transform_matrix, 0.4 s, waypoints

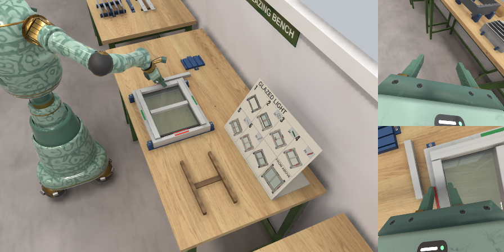R 405 -550 936, 41 -24 -88, -50 -87 0, 34. L 341 506 1005, 74 35 -58, 42 -91 -2, 80. Base. Camera -462 -1409 2017, 51 40 -76, 62 -78 0
right matrix: 0.762 -0.500 0.410 0.405 -0.441 -0.866 -0.235 -0.550 0.473 -0.002 -0.881 0.936; gripper: 0.034
left matrix: 0.530 0.417 0.738 0.341 0.230 -0.909 0.349 0.506 0.816 -0.016 -0.578 1.005; gripper: 0.080
base: 0.000 0.000 0.000

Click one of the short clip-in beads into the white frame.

right matrix: 0.766 -0.493 0.412 0.405 -0.435 -0.870 -0.232 -0.551 0.473 -0.002 -0.881 0.938; gripper: 0.000
left matrix: 0.531 0.417 0.738 0.341 0.230 -0.909 0.349 0.506 0.816 -0.016 -0.578 1.005
